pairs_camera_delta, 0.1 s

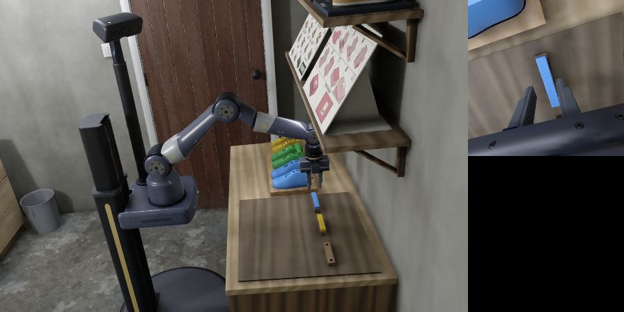R 320 116 1713, 10 89 45, 100 -8 -6, 32. Base. Camera 1005, -10 -89 -45

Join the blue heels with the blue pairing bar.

position x=+2 y=+18 z=-8 rotation rx=+0.2 ry=+0.1 rz=-0.2 | base forward=+0 left=+0 turn_left=+0.0
